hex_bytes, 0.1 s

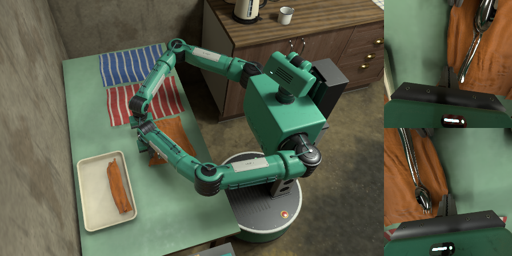R -220 1325 958, 1 100 -3, -96 0 -28, 2. L -169 1325 829, 0 100 5, 96 -1 29, 2. Base. Camera 2139, 2 80 60, 100 -2 0

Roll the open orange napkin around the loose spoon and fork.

8077FB800800800800F8680C809801800800800F88800800800
